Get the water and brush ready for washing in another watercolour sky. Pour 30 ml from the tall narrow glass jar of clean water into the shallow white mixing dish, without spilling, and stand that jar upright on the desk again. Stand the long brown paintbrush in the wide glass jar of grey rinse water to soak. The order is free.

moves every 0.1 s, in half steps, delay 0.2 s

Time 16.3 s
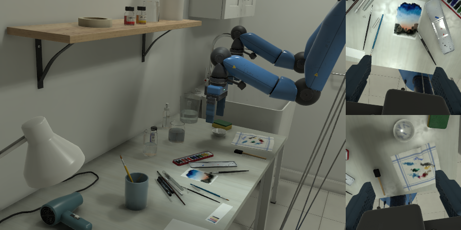C519 R582608706500600500546500589094e653574677 L548619592500600500546500589094e622582571

hold
R501492506502498504500 L496498505502500504500
R502482515502496508500 L487498514504500507500
R501466527504492516500 L474496528508500514500
R501448543508488523500 L460494540512500521500
R501436552511484528500 L452494549514500526500
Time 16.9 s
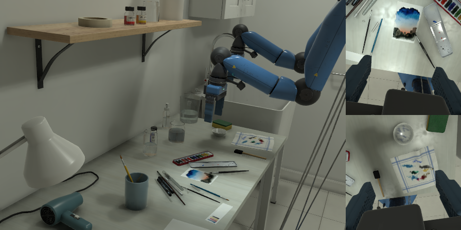C519 R582606708495600501544501590094e654575677 L546619594496600502546500589094e622582571

R500432555512484530500 L446494555516500530500
R501432556510484531500 L444492556515500531500
R500430557510484531500 L444490556515500531500
R499432553512484530500 L445490558517500532500
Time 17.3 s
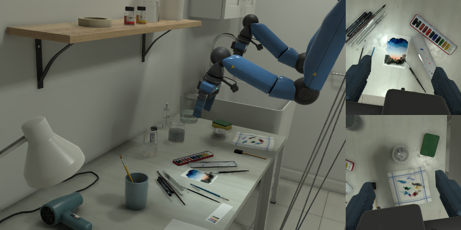C519 R582591720473596507533502594094e657576680 L535618605476596513546500589094e622582572

R500434550511484528500 L444490556517500532500
R501446543508488523500 L444488556517500532500
R500460530505492518500 L444488556517500532500
R500476516504496511500 L446488555517500532500
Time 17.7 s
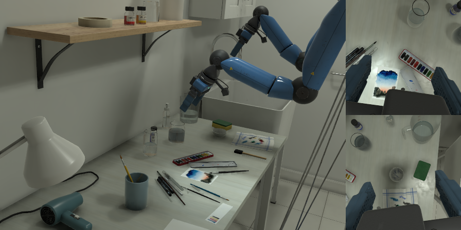C519 R582577731452587509520501598094e660575686 L522616618455586523546500589094e621582574

L446488555517500532500
R500498500500500500500 L448488551516500530500
L452488549515500528500
R500500500 L460488540511500524500
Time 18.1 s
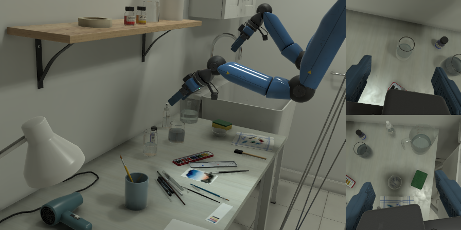C519 R582572734446583510518500598094e660575688 L510613630437570533546500589094e619581576

L474492528508500518500
L486494517506500511500
hold
hold
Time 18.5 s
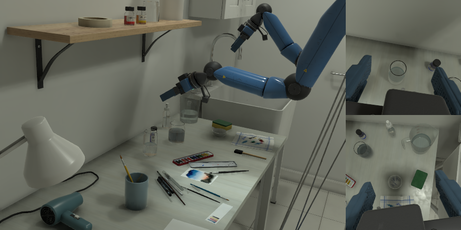C519 R582573735446584509518500598094e660575688 L503611638427557538546500589094e617580578

hold
L499500498
hold
R500506500e500506500 L500506500e500506500
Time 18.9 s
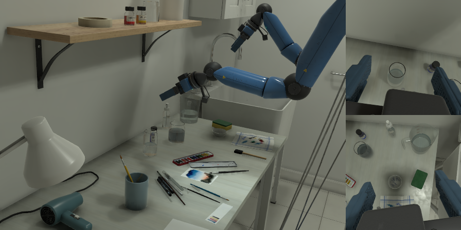C519 R582572734446584510518500598094e660575688 L502611638426556538546500589094e616580579

R500516500e500518500 L500516500e500516500
R500526500e500528500 L500526500e500528500
R500536500e500536500 L500534500e500536500
R500544500e504542498 L500544500e500540500
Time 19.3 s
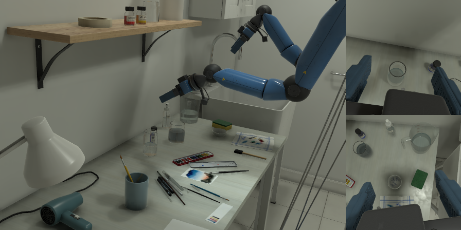C519 R582575734446584510518500598094e660576688 L502614638426556538546500589094e616581579

R500550500e505544497 L500550500e500542500
R502546499e504544498 L500548500e500542500
R502542499e502542499 L502542499e500542500
R500538500e500540500 L502538499e502540499
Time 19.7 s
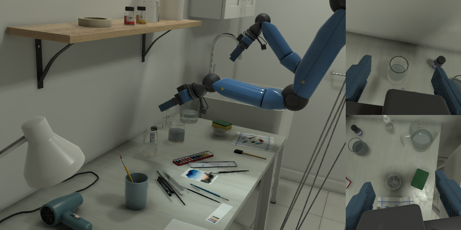C519 R582586734446584509518500598094e661585688 L502624638426556538546500589094e616590579

R500540500e500540500 L500540500e500540500
R500542500e502542499 L500542500e500540500
R500538500e500540500 L500538500e500540500
R500538500e500540500 L500538500e502540499
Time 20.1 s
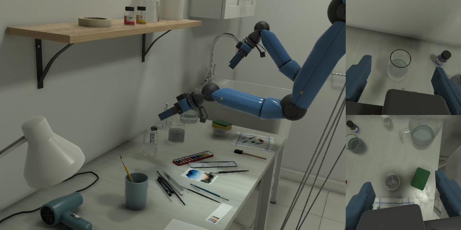C519 R582595734446584510518500598094e661594688 L502633638426556538546500589094e616599579

R502538499e500540500 L500538500e500540500
R502538499e500540500 L502538499e500540500
R500538500e500540500 L502538499e502540499
R500540500e500540500 L500540500e500540500
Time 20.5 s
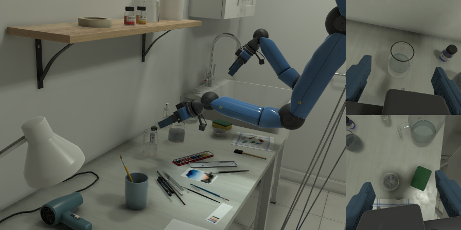C519 R582604734446584510518500598094e661603687 L502642638426556538546500589094e616608579

R500538500e500540500 L500538500e500540500
R500538500e500540500 L500538500e500540500
R500538500e500540500 L500540500e500540500
R502540499e502540499 L500540500e500540500
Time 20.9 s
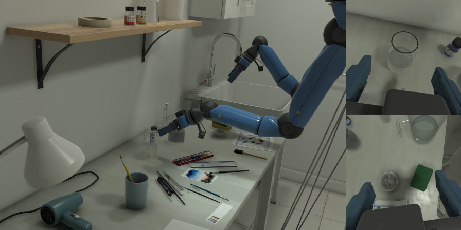C519 R582612734446584510518500598094e661612687 L502651638426556538546500589094e616617579

R502538499e500540500 L500538500e500540500
R500534500e497538504 L500534500e502540499
R500524500e494536506 L500524500e500540500
R500514500e496522505 L500514500e502526499
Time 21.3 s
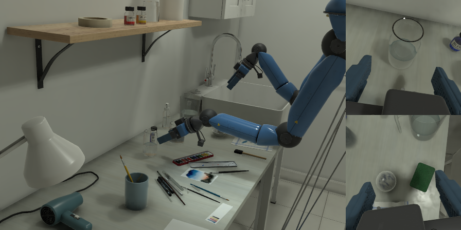C519 R582621734446584510518500598094e661621687 L502660638426556538546500589094e616626579

hold
hold
hold
hold
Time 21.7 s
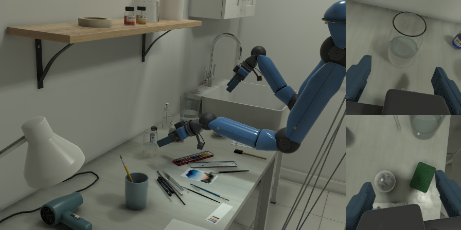C519 R582624735446584510518500598094e660626688 L502662638426556538546500589094e616631579

hold
L489508506
L475516514
L462522519
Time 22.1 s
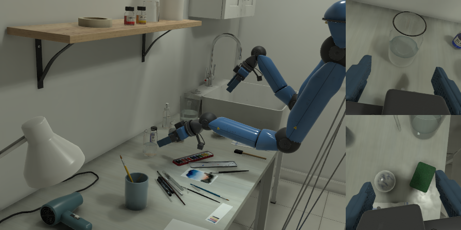C519 R582624734446584510518500598094e660626688 L502663638426556538546500589094e616631579

L455524522
L455524522
L459522520
L467520518
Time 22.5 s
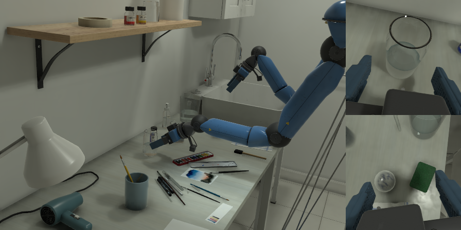C519 R582624734446584510518500598094e660626688 L493668643426556538546500589094e608628583

L474516514
L486508508
hold
hold
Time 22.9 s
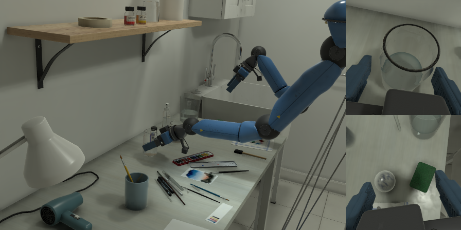C519 R582624734446584510518500598094e660626688 L486672646426556538546500589094e599622588

L502500499500500500460
L502500499500500500460
L500500500500500500460
hold
L500498500500500500460
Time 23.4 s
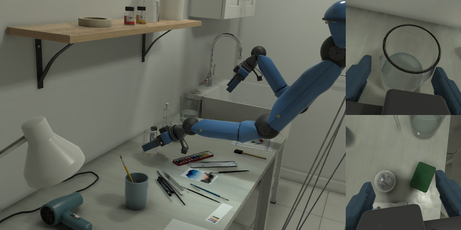C519 R582624734446584510518500598094e660626688 L486672646426556538546500589094e598622588

L502498499500500500460
L502498499500500500460
L500500500500500500490
L500498500500500500490
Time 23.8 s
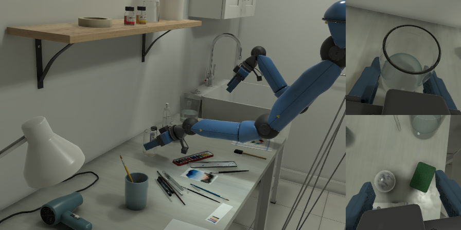C519 R582624734446584510518500598094e660626688 L486672646426556538546500589063e598622588

L500488500500500500490
L500476500
L500472500
L502476499
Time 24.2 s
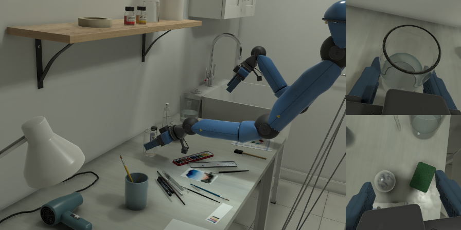C519 R582624734446584510518500598094e660626688 L486672646427556538546500589063e599622588

L500484500
L500490500
hold
hold
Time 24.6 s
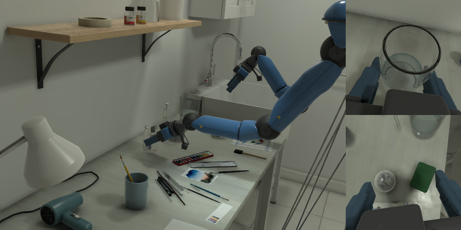C519 R582624734446584510518500598094e660626688 L486667646426556538546500589063e599622587

hold
L515496503499504503500
L534494508496508502500
L558492514494512501500
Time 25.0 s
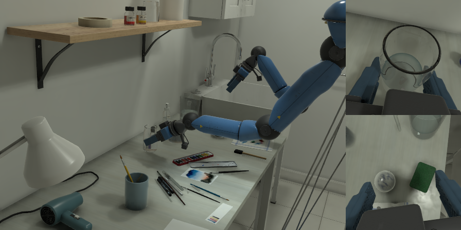C519 R582624734446584510518500598094e660626688 L486667646426556538546500589063e599622587

L577488519494516501500
L594488526492522502500
L602488533490524503500
L603492541489526504500
